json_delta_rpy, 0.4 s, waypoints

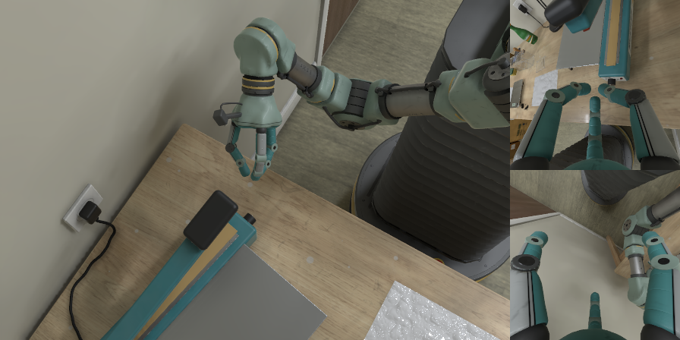R 378 67 422, 0 0 -100, 0 100 0, 142, tips 0 -82 147, 71 41 147, -71 41 147. L 391 477 177, -33 69 -64, 94 32 -14, 14, tips 0 14 147, 14 -8 147, -13 -7 147. Camera 142 819 1235, 22 -30 -93, -86 -52 -3

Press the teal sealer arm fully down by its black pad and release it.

{"right": {"position": {"x": -0.1, "y": 0.3, "z": 0.0}}, "left": {"position": {"x": -4.0, "y": 38.1, "z": 82.7}, "rotation": {"roll": -5.8, "pitch": -16.9, "yaw": 9.8}, "grip": 0.00, "thumb": {"thumb_x": 0.0, "thumb_y": -7.6, "thumb_z": 0.0}, "index": {"index_x": -7.3, "index_y": 3.4, "index_z": 0.1}, "middle": {"middle_x": 7.6, "middle_y": 4.4, "middle_z": 0.1}}}
